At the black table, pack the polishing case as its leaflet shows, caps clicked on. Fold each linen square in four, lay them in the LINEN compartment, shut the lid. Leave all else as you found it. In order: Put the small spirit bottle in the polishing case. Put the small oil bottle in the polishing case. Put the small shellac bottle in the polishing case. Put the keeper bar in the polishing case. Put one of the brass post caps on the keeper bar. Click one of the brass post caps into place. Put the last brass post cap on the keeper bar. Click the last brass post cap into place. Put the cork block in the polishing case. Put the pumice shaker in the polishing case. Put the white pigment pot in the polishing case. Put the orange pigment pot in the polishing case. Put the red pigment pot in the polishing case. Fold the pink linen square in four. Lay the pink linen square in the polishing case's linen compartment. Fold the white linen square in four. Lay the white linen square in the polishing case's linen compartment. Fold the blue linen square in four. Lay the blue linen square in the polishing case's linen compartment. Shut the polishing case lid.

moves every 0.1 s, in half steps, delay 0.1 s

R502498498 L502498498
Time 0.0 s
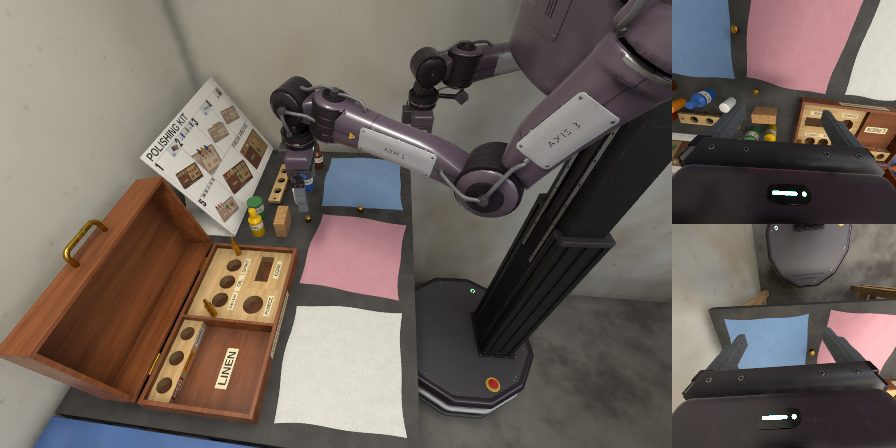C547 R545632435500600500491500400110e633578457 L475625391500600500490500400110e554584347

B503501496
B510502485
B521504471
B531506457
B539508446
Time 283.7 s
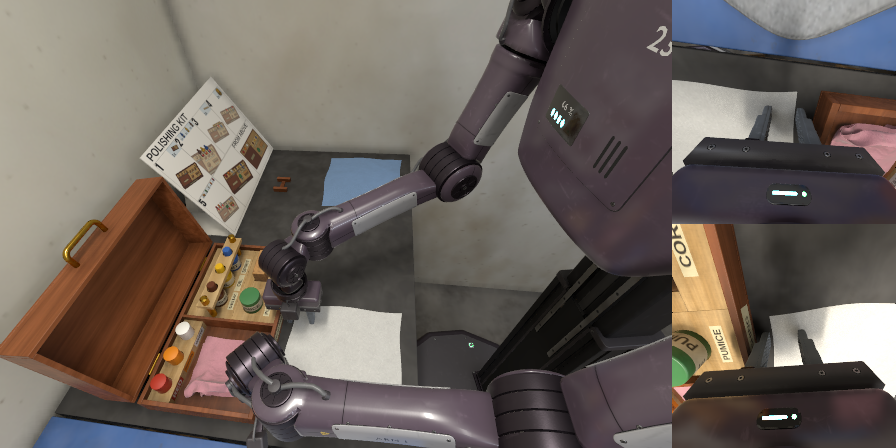C547 R470672335502600500599498490033e548601374 L465672292503600500401503510032e546598268

R514502500 L514504500
R510502500500500498495 L512504500500500498494
R508502500 L512504500
R506502500500500500495 L508504500500500500495
R508502500 L510504500
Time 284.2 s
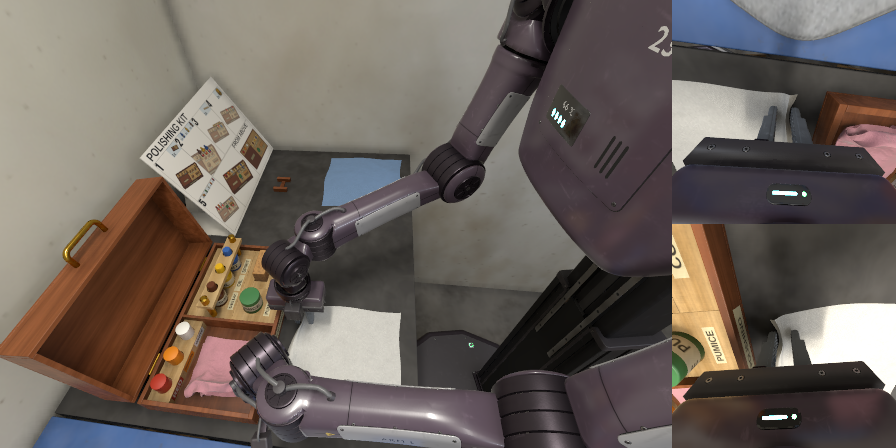C547 R472672335503600500599497490020e549601374 L467672292503600500401503510019e547599268

R508502500500500500496 L508504500500500500495
L510504500
R506504500500498500497 L506506500500500500497
R510504500 L508504500
R510504500500500500497 L510504500500500500497
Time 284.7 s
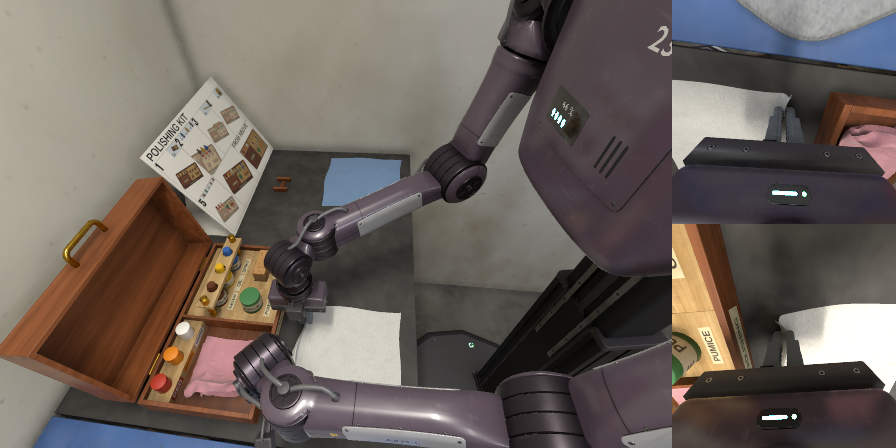C547 R473672335503600500599497490006e550601374 L468672292503600500401503510005e549599268

R512504500 L512504498
L512504498
hold
R508506502500500498497 L508506500
R506504502
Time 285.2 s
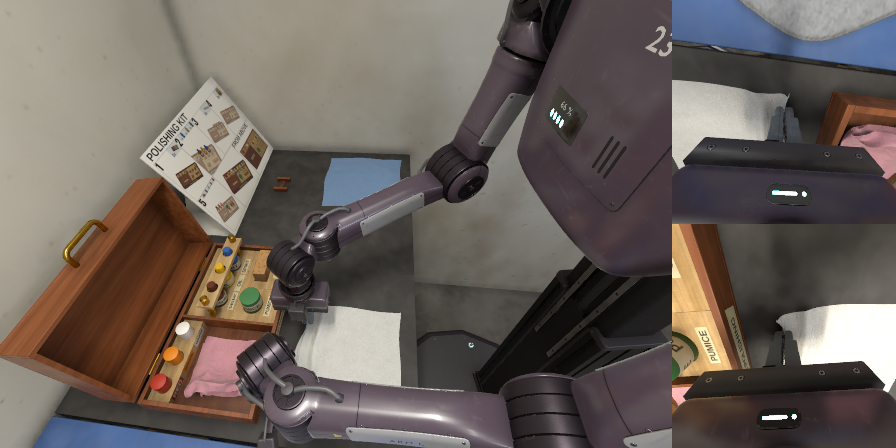C547 R474672335503600500599497490002e551602374 L469672292503600500401503510002e550600268

hold
hold
R506502500 L508502500
R506498500 L508500500
hold
hold
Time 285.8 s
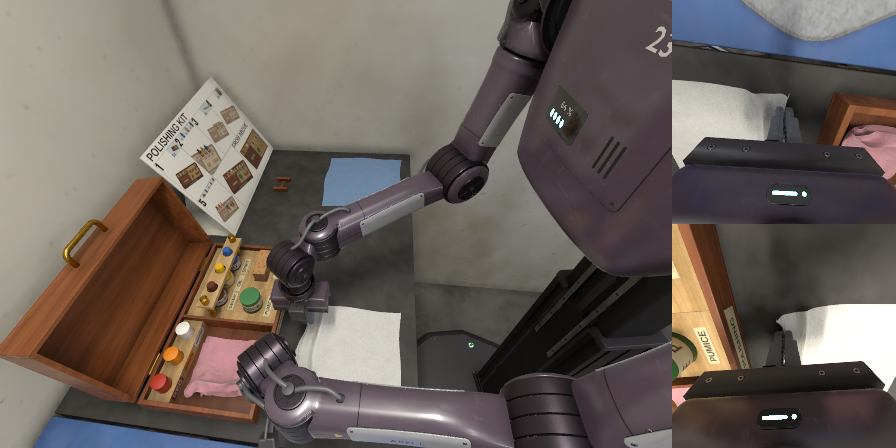C547 R474672335504600500599496490002e552602374 L469672292503600500401503510002e550600268

L504500500
hold
hold
R504490502500500502500 L506490500
R508478500500500504500 L510478500500500504500
R516466500500500508500 L514466500500500506500
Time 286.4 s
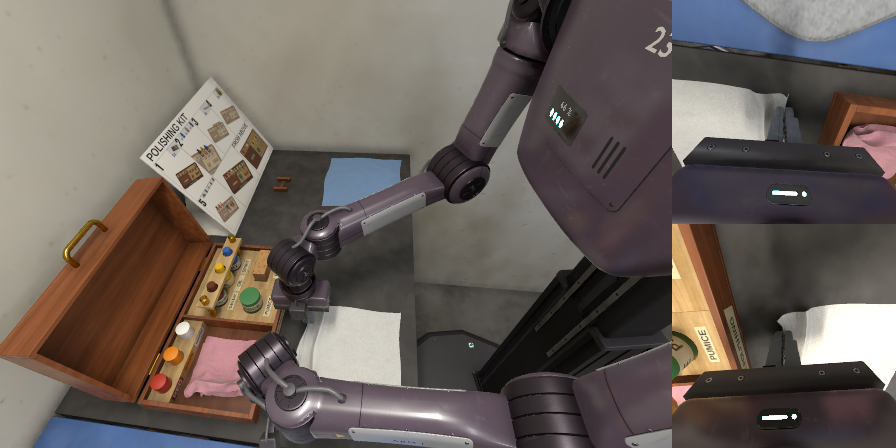C547 R475670335503600500599497490002e552602374 L470670292503600500401503510002e551600268

R520460500500500508500 L518460498500500508500
R526460500500500508500 L524460498502502508500
R530464497500500506500 L530462497502502506500
R534468497502500506500 L536466497500500506500
R538472497502500506500 L538472495498498506500
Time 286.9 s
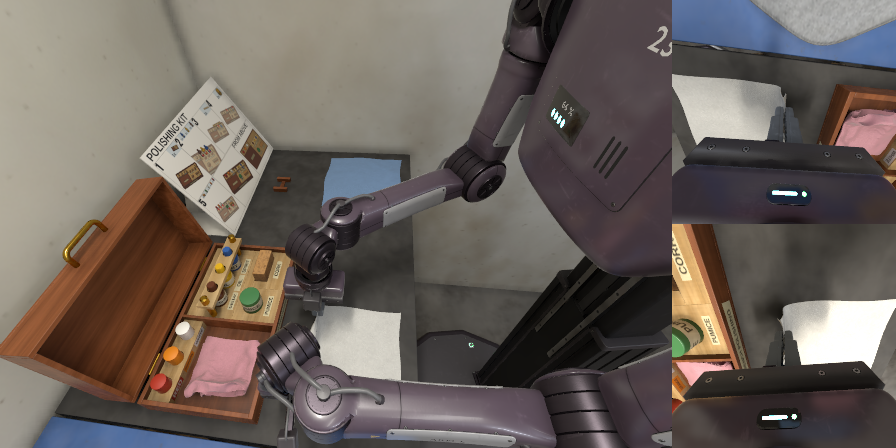C547 R482659334495600500599505490002e563605378 L477659291495600501401495511002e564604271

R542476497500500506500 L542478495500500506500
R544480495500500506500 L544480495500500506500
R546486495500500508500 L546484497500500506500
R546490497500500508500 L546488497500500508500
R546492497500500508500 L546494495502500508500
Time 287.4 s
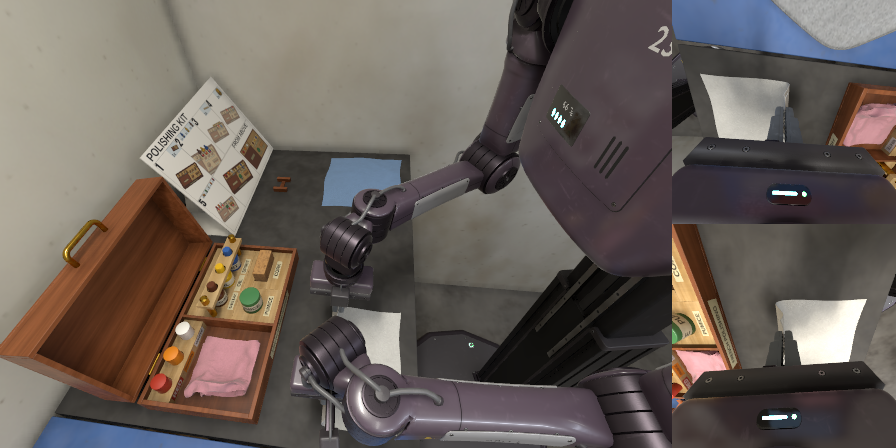C547 R492655333489599501599511490002e570605383 L488655290490599501401490510002e575605271

R546496495502500508500 L548498495500500508500
R546502495502500506500 L546502495500500508500
R546506495500500506500 L546506495500500508500
R546510495500500508500 L546510495502500506500
R546514497500500508500 L546514495502500506500
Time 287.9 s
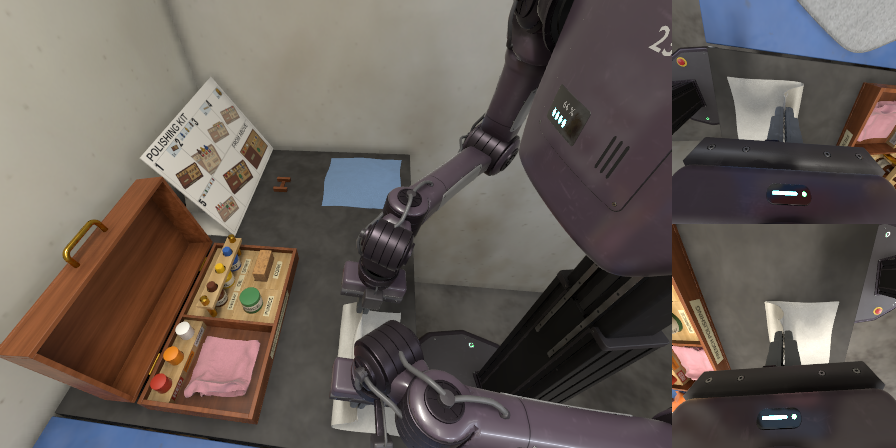C547 R506655331481598502598519490002e574603399 L501655288482598502402481510002e592603258

R542518497500500506500 L542518497500500508500
R540524495500500506500 L538524497500500508500
R534530495500500506500 L534530497502500506500
R530534497500500504500 L530534497502500504500
R522534500500500504500 L524534498500502504500
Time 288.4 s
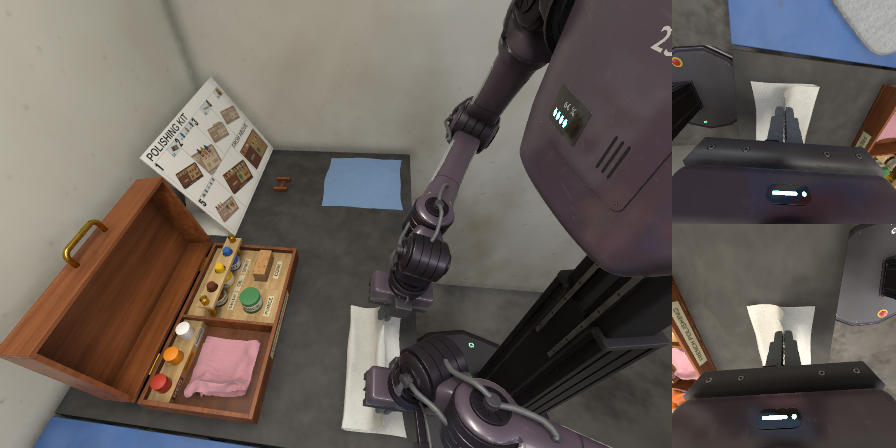C547 R516663330476597502596525490002e566599411 L511663287476597502403476510002e595595235

R516532502 L516532500
R510526502 L510526500500500502500
R508518502 L508516500
R506508500 L506508500
hold
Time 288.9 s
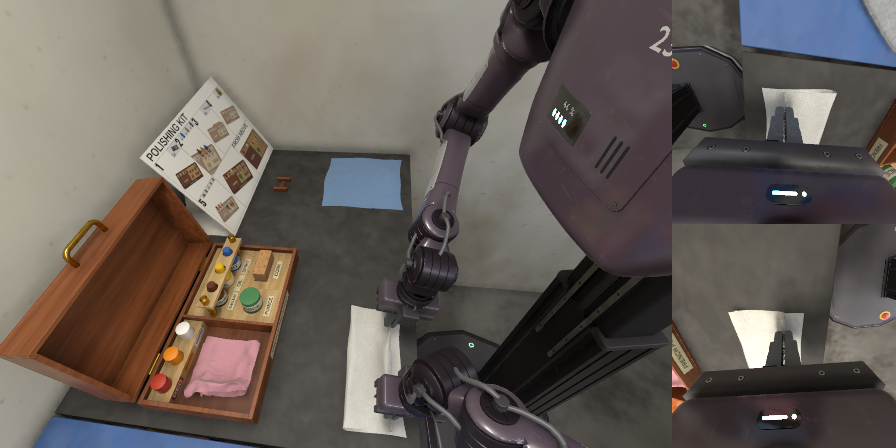C547 R518669330475597502596526490002e562598412 L514669287475597502404474510002e592592229

hold
hold
R500500502500500502524 L500500502500500500524
R502502502 L502502502
R502502500 L502502500
hold
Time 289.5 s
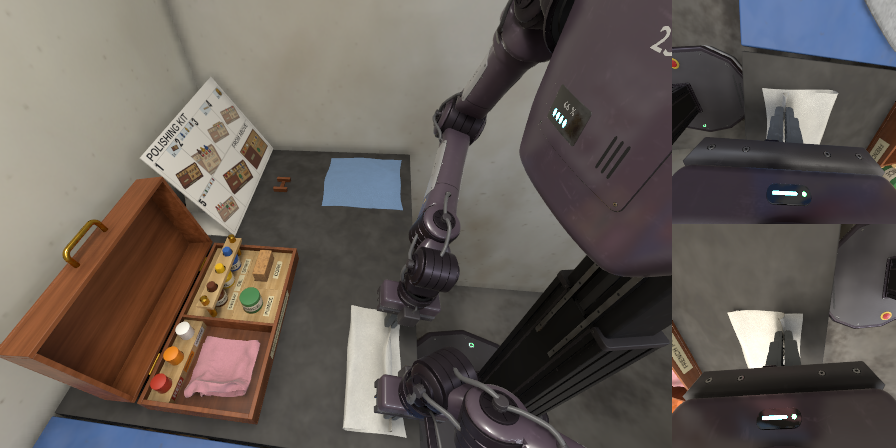C547 R518669330474596503596526490002e561598413 L514669287475597502404474510009e592592228

R508500500 L506498500
R514500500 L514498500
R518500500 L520500500
R520498500 L522498500
R522498500 L524498500
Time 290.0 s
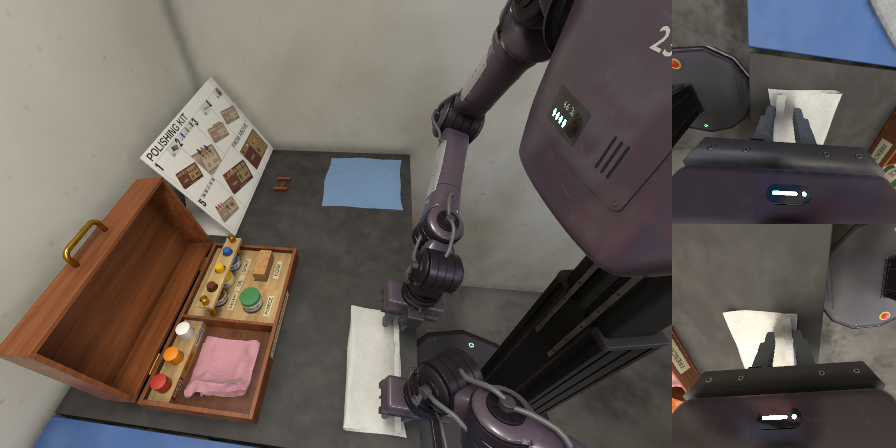C547 R521669330474596503596526490026e560597413 L516669287475597503404474510026e593591227

R524498500 L524500500
R524500500 L522500500
R524500500 L522500500
R522500498 L524500498
R520498498 L522496498
